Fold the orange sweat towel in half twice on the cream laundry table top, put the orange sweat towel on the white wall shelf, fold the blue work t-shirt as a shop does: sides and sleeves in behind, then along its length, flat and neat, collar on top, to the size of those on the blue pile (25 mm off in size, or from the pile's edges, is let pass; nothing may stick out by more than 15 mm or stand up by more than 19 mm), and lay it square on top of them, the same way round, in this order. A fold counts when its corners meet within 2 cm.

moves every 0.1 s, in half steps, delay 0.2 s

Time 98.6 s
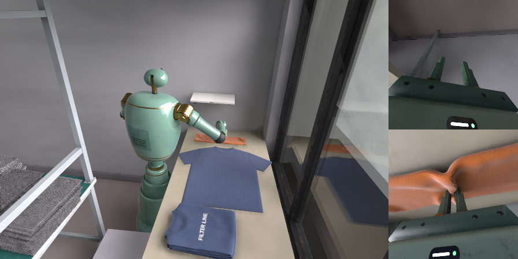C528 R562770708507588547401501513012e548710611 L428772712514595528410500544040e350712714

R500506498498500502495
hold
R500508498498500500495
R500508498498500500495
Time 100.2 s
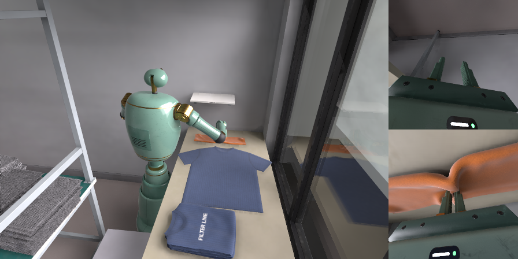C528 R562770708506588547401500513008e548710611 L428772712514595528410500544040e350712714

R500472498
R500456498500498498500
R500446498
R500440498
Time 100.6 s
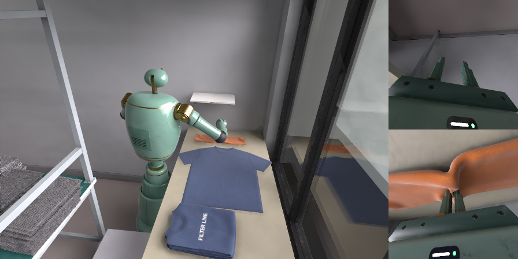C528 R562765707506588546401500512008e550708610 L428772712514595528410500544040e350712714

R500438498
R499438496
R499438494
R499438492
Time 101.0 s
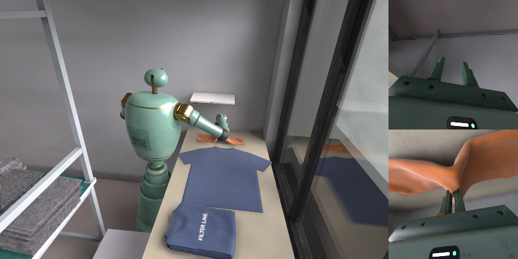C528 R562752707506588547401501512008e554702609 L428772712514595528410500544040e350712714

R501438492
R501438492
R501438492
R501438492
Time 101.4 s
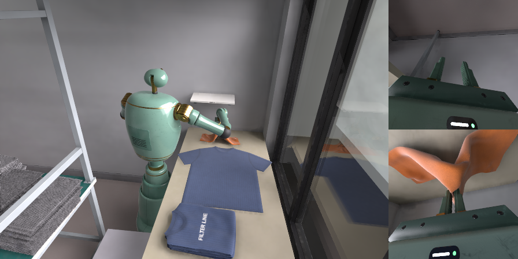C528 R562738705506588547401501512008e557696607 L428772712514595528410500544040e350712714

R504436489
R508436487
R510438488
R513440490
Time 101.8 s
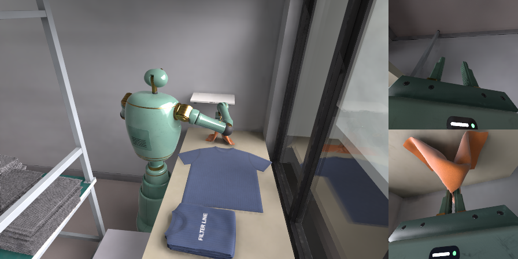C528 R563725703506588547401501512008e560690606 L428772712514595528410500544040e350712714

R519446491
R525450492
R535454493
R546458493
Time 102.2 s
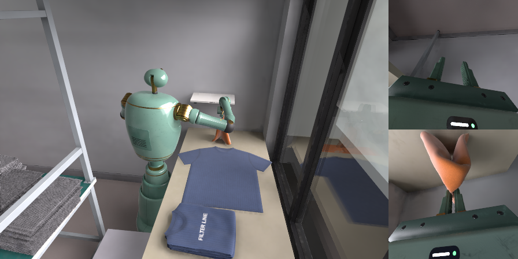C528 R567713701506588546401500512008e562684606 L428772712514595528410500544040e350712714

R554466494
R556476494
R552486494
R546492495
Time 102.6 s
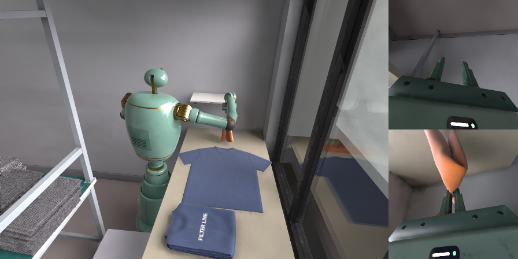C528 R578706700505588546401500512008e563681607 L428772712514595528410500544040e350712714

R536496495
R526498496
hold
R502500500
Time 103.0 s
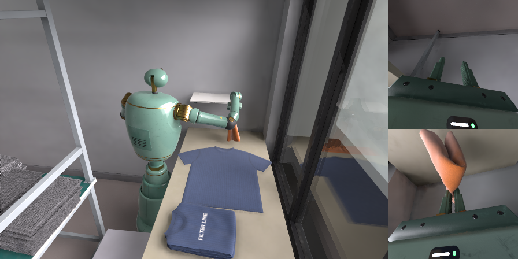C528 R586705699506588546401500512008e563680608 L428772712514595528410500544040e350712714

hold
hold
R500498498
hold
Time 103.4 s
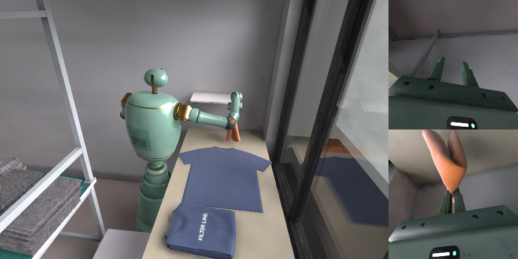C528 R587705699506588546401500512008e563680608 L428772712514595528410500544040e350712714

hold
hold
hold
hold
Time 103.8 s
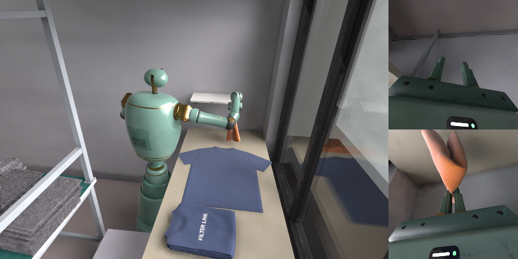C528 R587705699506588546401500512008e563680608 L428772712514595528410500544040e350712714

hold
hold
hold
hold
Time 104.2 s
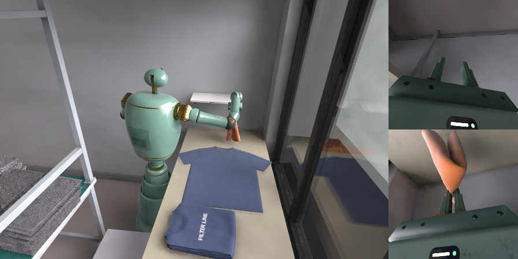C528 R587705699506588546401500512008e563680608 L428772712514595528410500544040e350712714

hold
hold
hold
hold
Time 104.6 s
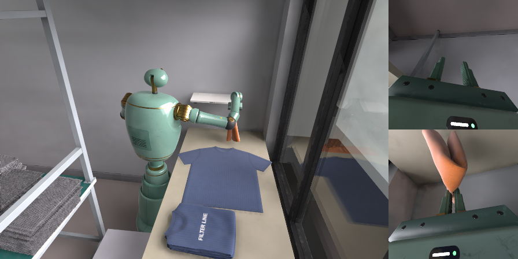C528 R587705699506588546401500512008e563680608 L428772712514595528410500544040e350712714

hold
hold
hold
hold
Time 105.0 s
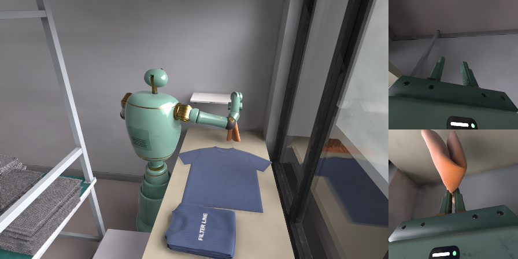C528 R587705699506588546401500512008e563680608 L428772712514595528410500544040e350712714

hold
hold
hold
R500500500499500496500
R502502500499500490500
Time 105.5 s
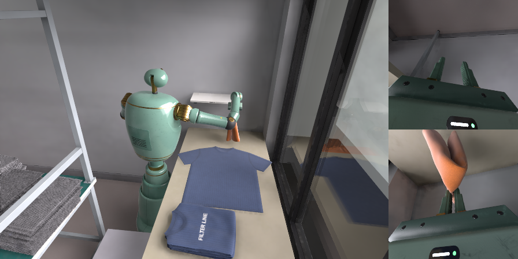C528 R587705699506588546401501512008e563680608 L428772712514595528410500544040e350712714

R502506500500500484500
R504510497499500478500
R504514497498500474500
R502516500498502470500
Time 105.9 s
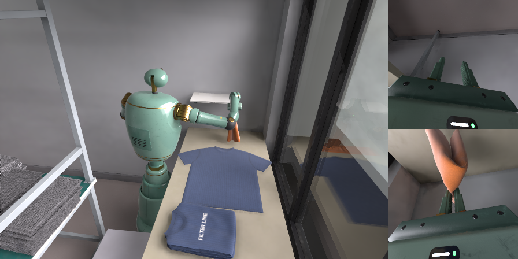C528 R587706699516588546401511512007e563681607 L428772712514595528410500544040e350712714

R490520501496502472500
R476524503496500474500
R462528505498500474500
R454528507499500476500
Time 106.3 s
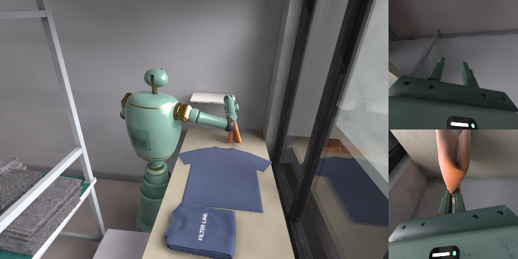C528 R585711699533584543406531512007e562683606 L428772712514595528410500544040e350712714

R453526507497500480500
R454526507498500486500e490530514
R456526506498500488500
R456526506498500488500
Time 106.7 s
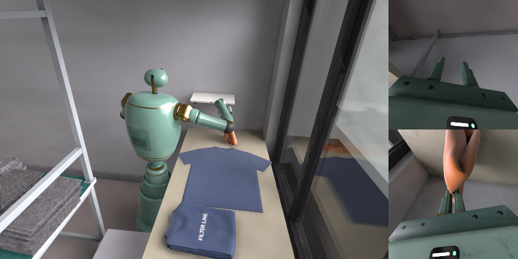C528 R576717701545578543411545511007e560688607 L428772712514595528410500544040e350712714

R457524508498500488500
R457524508498500488500
R458526506498500488500
R458528506498500488500
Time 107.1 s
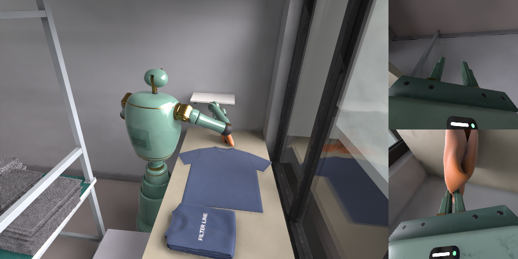C528 R566723703552575542415552511007e558694611 L428772712514595528410500544040e350712714

R460530506498500488500
R460530506498500488500
R460530506498500488500
R460530506498500488500
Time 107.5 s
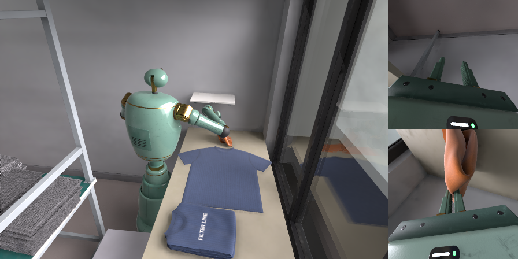C528 R557729704558571541420559510007e554701616 L428772712514595528410500544040e350712714

R464530505499500490500
R470526504501500492500
R478520503501500492500
R486514502499500494500
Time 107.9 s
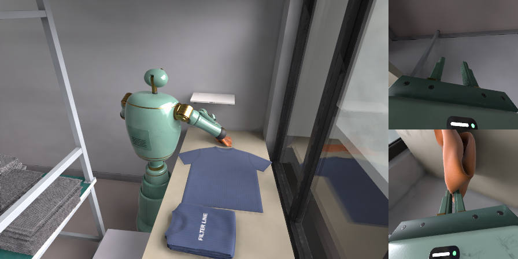C528 R550735705563566541425565510007e549708619 L428772712514595528410500544040e350712714

R492506501
hold
hold
hold
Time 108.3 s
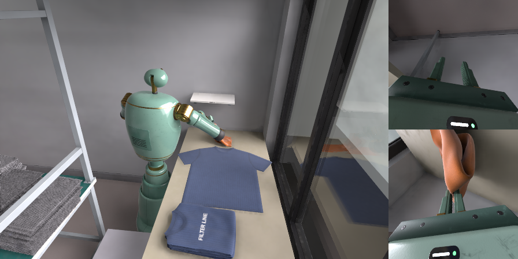C528 R548737706564565541426567509007e547709621 L428772712514595528410500544040e350712714

R506490497501500504500
R510480497501500510500
R514468496502500516500
R516458496503500520500
R513448494501500524500
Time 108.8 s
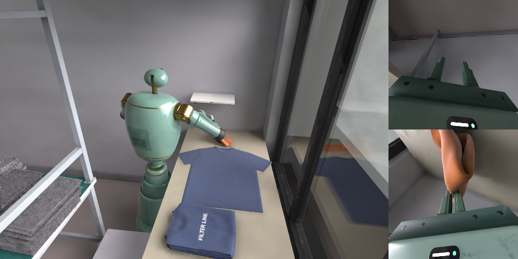C528 R549735705561568541423563510007e550707619 L428772712514595528410500544040e350712714

R507442495502500528500e527460492
R501438496502500530500
R493436497505500532500
R483434496505500532500
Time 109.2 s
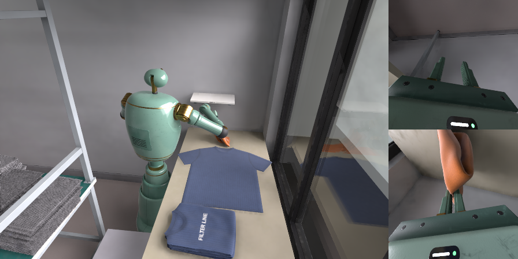C528 R552723704547578542412547511007e555699617 L428772712514595528410500544040e350712714

R477436497502500530500
R473450498502500528500
R468466501502500526500
R458482502501500518500
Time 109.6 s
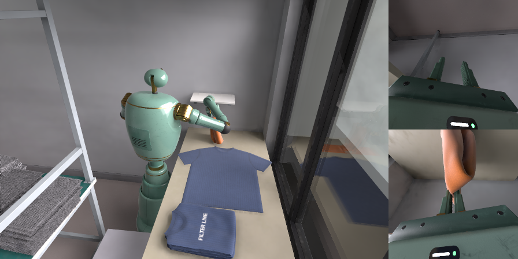C528 R548710704529585544404526512007e558692618 L428772712514595528410500544040e350712714

R448492504501500510500
R436496505501500506500
R426496507501500508500
R418496508501500508500e487502546
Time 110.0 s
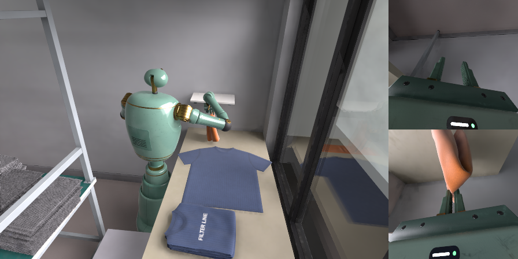C528 R538707704519587545402515513007e558690623 L428772712514595528410500544040e350712714

R412496507501500506500e485500553
R410496507501500506500e482494557
R410498509499500508500e480492559
R412498509499498508500e476492560
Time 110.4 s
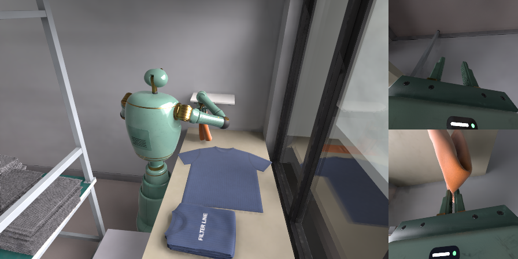C528 R520706706515587546401510513007e555689634 L428772712514595528410500544040e350712714

R414500508501498508500
R416500508501500510500
R414500508502500512500
R413502511500500512500e460502556
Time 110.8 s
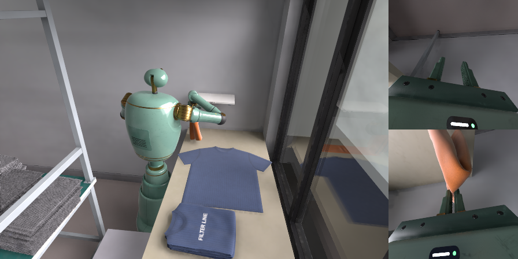C528 R501706708510588546401505513007e549687647 L428772712514595528410500544040e350712714

R415504510500500512500
R421506510502498512500
R431508510502498512500
R445516510502500512500e462532520
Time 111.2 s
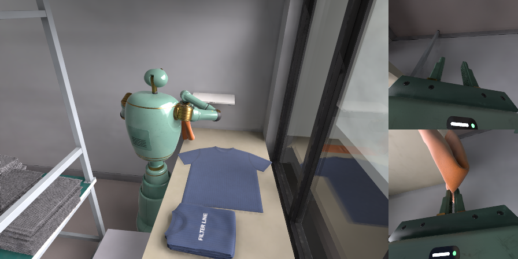C528 R483707711503588546401497513007e541687659 L428772712514595528410500544040e350712714

R455526509502500512500
R463548509502500514500
R471568512502500514500
R479578511502500514500
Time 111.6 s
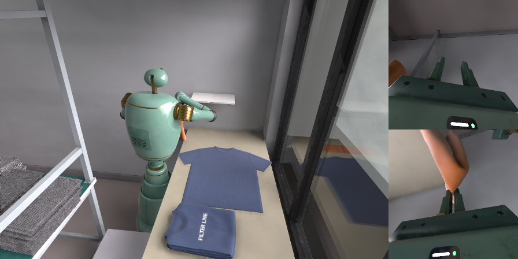C528 R470714713495588547402487513006e533696661 L428772712514595528410500544040e350712714

R485580510504500514500
R491578507504500514500
R497574507502498514500
R501572506502498516500
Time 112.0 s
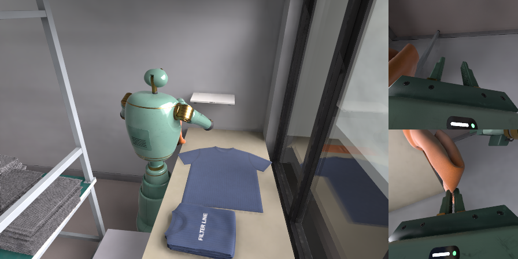C528 R467729716487587548403479513006e528712651 L428772712514595528410500544040e350712714

R503572506504500516500
R505566503504500514500
R504556501504500512500
R504542501501500510500
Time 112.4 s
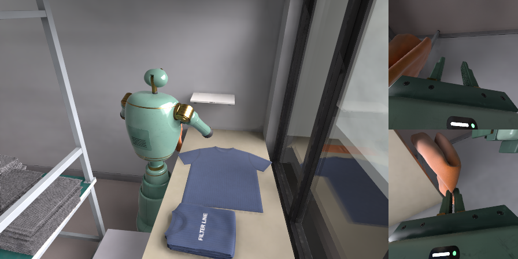C528 R466745717478584549406469512006e528720640 L428772712514595528410500544040e350712714

R504530501501500506500
R504514499
R502504498500500502500
hold
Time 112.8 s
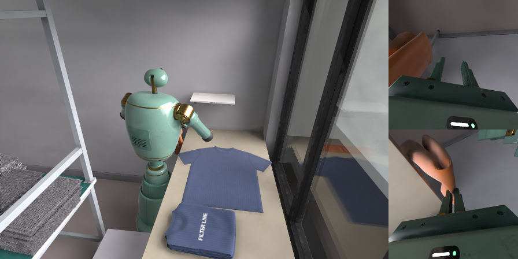C528 R467753717474583550408464511006e528722636 L428772712514595528410500544040e350712714

hold
hold
hold
hold
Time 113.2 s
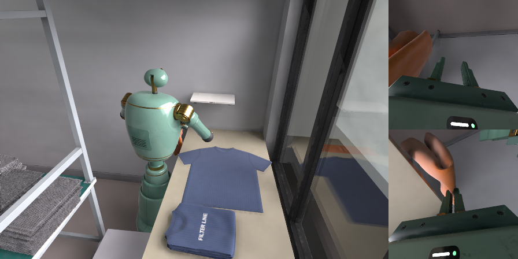C528 R467753717473582550408463511006e528722636 L428772712514595528410500544040e350712714

R500498500500500502500
hold
hold
hold
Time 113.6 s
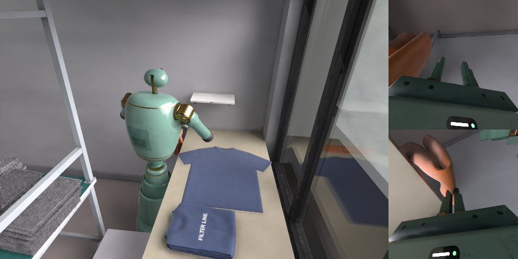C528 R467753717473582550408463511006e528722635 L428772712514595528410500544040e350712714

hold
hold
hold
hold
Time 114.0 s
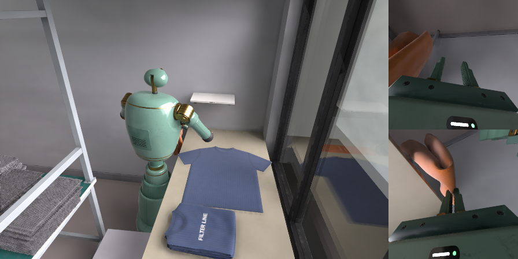C528 R467753717473582550408462511006e528722635 L428772712514595528410500544040e350712714

hold
hold
hold
hold
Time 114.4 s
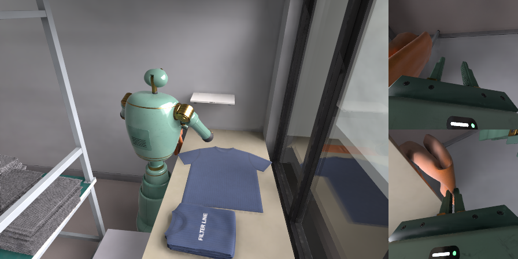C528 R467753717473582550408462511006e528722635 L428772712514595528410500544040e350712714

hold
hold
hold
hold
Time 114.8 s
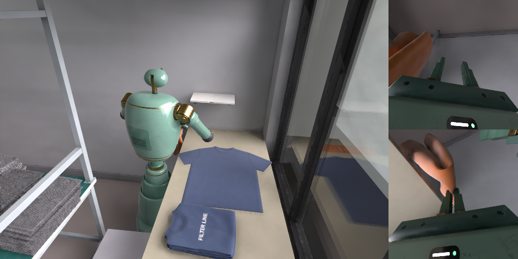C528 R467753717473582550408462511006e528722635 L428772712514595528410500544040e350712714

hold
hold
hold
hold
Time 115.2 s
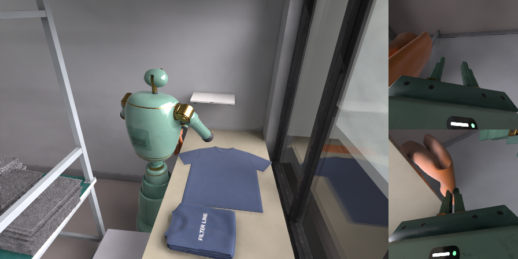C528 R467753717473582550408462511006e528722635 L428772712514595528410500544040e350712714

hold
hold
hold
hold
hold
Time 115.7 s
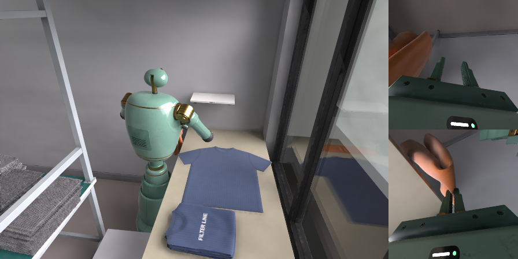C528 R467753717473582550408462511006e528722635 L428772712514595528410500544040e350712714

R502504500501500506500
R504510499501500510500
R508516499502500516500
R512522498503500522500
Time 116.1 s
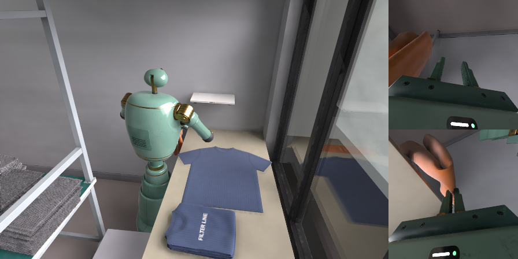C528 R468754717470581550409459511006e529722634 L428772712514595528410500544040e350712714

R518524499502500528500
R524522499502500530500
R530518498504500530500
R532516495504500530500
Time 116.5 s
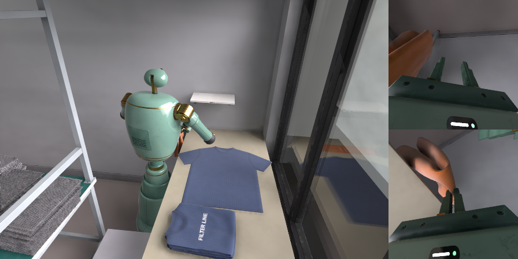C528 R472760717455573551419443511006e533722627 L428772712514595528410500544040e350712714

R538512497503500524500
R544510496503500518500
R548508495502500516500
R552508494502502516500
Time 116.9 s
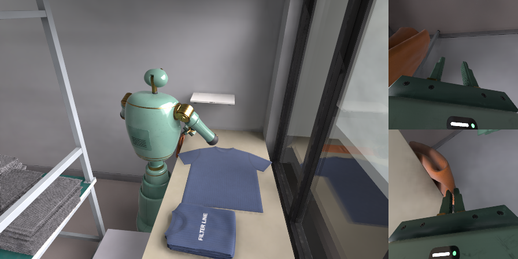C528 R480763716443563553430429509006e537720621 L428772712514595528410500544040e350712714

R556506494502502514500
R553504492502500514500
R554500494
R554500494501500504500
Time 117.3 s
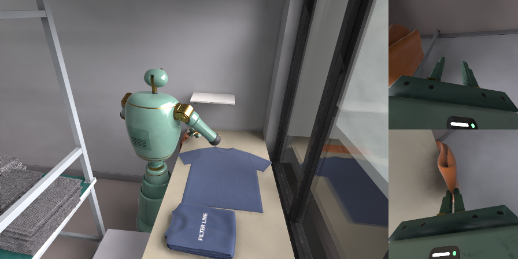C528 R491764715437556554438422509006e541718616 L428772712514595528410500544040e350712714

R554500494
R551500493
R551500493
R554502494
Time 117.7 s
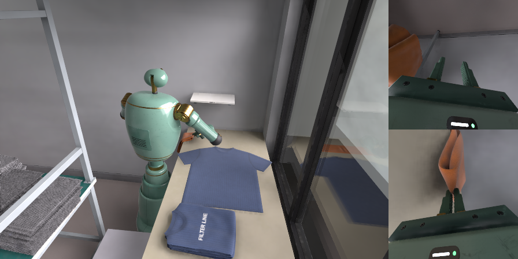C528 R503764714436555554439421508006e543716614 L428772712514595528410500544040e350712714

R552500494
R552500494
R554500494
R554500494
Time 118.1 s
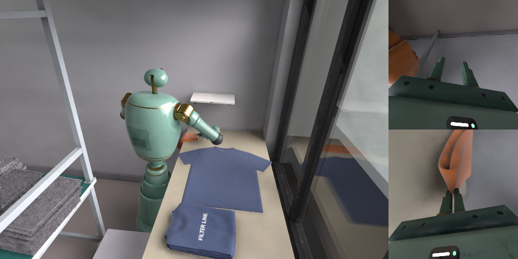C528 R516765713436555554439421508006e544714614 L428772712514595528410500544040e350712714

R552500494
R552500494
R554500494
R554500494
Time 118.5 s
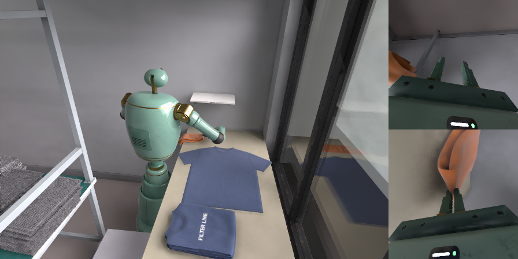C528 R526765711436555554439421509006e546713615 L428772712514595528410500544040e350712714

R554498494
R551500493
R552500494
R552500494
